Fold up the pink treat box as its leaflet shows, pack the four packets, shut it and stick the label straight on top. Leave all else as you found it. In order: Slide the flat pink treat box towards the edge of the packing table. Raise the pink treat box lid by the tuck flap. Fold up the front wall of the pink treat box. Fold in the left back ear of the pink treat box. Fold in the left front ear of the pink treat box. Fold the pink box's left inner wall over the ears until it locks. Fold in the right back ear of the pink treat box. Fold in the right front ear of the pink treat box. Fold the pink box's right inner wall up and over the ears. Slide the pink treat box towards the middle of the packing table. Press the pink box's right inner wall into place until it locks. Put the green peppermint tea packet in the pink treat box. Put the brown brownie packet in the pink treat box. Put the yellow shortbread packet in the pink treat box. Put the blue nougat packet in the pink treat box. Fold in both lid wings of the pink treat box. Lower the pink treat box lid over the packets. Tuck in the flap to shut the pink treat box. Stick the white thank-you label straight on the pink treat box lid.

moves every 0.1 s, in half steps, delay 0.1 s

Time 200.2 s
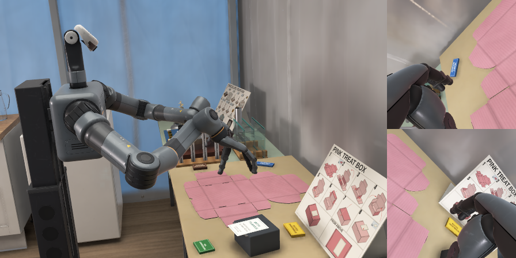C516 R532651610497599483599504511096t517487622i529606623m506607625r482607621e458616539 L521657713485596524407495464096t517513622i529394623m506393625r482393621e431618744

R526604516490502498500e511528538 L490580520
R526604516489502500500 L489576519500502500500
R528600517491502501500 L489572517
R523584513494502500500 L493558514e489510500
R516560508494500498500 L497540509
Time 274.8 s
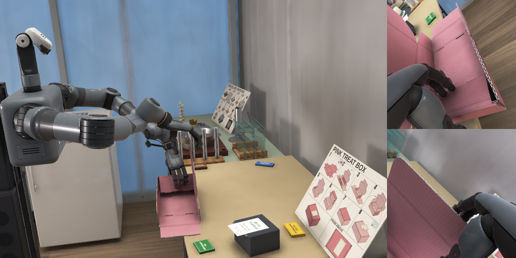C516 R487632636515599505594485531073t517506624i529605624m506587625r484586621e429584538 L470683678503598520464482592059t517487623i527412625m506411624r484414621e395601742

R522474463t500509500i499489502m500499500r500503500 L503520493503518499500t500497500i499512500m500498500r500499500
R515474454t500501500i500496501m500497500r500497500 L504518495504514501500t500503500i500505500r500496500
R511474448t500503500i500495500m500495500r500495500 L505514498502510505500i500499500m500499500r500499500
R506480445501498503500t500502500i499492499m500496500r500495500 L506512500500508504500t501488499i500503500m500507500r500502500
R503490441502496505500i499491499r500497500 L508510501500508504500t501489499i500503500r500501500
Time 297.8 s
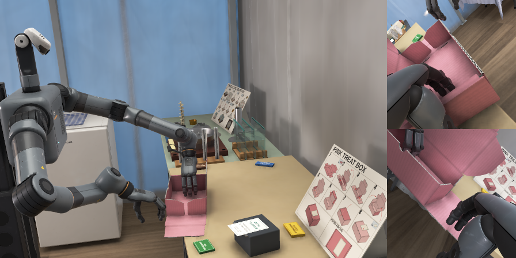C516 R451686603514599503597486522048t517514624i526579625m506579625r485579621e387620515 L484692675501600505499495600071t517496624i527411625m506407625r484410621e408612723

R498508499498508493500t500497500i500503500m500503500r500503500 Lm500507501
R491512497497518484500t500492500i501508500m500508500r499508500
R482516496496528475500t500487500i501513500m500513500r499513500
R478520496496534466500t500484500i501515500m500516500r499515500e463560531 Li500499500
R476522495494536464500t500484499i502516499m500517500r499514500
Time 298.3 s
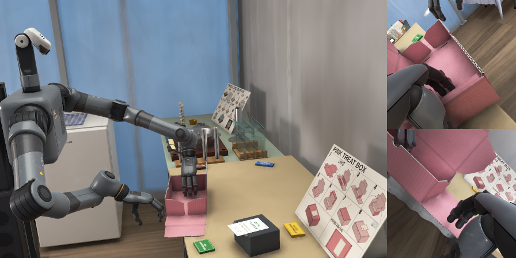C516 R449688602525597499596475510064t517507624i527587625m506587625r484587621e382627518 L484692675501600505499495600071t517496624i527411625m506407624r484410621e408612723

R476522495494538464500t500488498i501512499r499510500
R476522495496538464500m500507500r499508499
R478524496496536464500 Lm500506502
R484542496496534466500
R495562496496530471500e493550566
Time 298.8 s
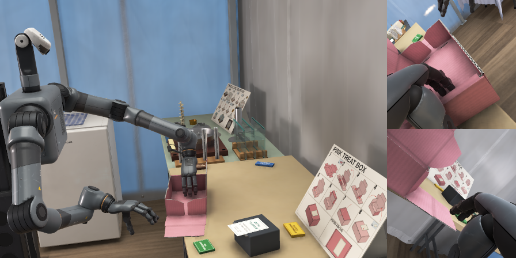C516 R443693600553583482580444479096t517490622i529605624m506605625r482604621e372643530 L484692675501600505499495600071t517496624i527411625m506407624r484410621e408612723

R509582499497518484500e506536558
R523590500
R533574497
R540548496 Lm500507502
R546524498
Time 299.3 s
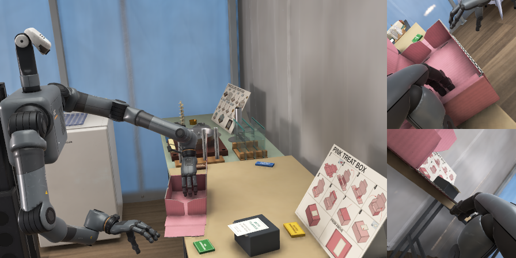C516 R446712599561574472567433470096t517489622i529604624m506605625r482605621e373652545 L484692675501600505499495600071t517496624i528410625m506407624r484410621e408612723

R543510499
R527504502
R510502502
hold
hold
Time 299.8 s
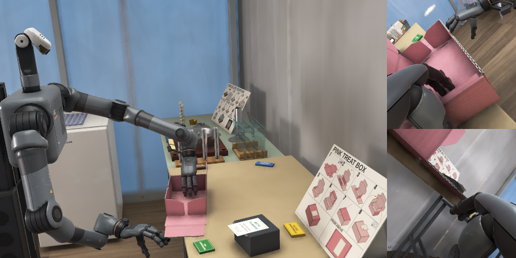C516 R453715598561574473568433470096t517489622i529604624m506605625r482605621e376653547 L484692675501600505499495600071t517496624i528410625m506407625r484410621e408612723

R504480500504500501500
R507456498508498501500
R508440495513496500500e500478453
R508432495516494502500e500472449
R510428502520494503500m500500499e497470452
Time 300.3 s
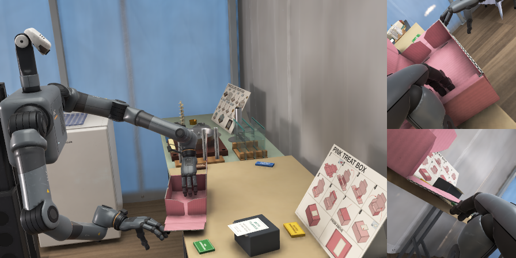C516 R454705597561577480569436466096t517489622i529604624m506605625r482605621e376650541 L484692675501600505499495600071t517496624i528410625m506407625r484410621e408612723

R509430510522492504500
R511432517523492502500
R514434525523492502500i500502499
R516440538525488503500
R517450545525486503500i500503499e515488489
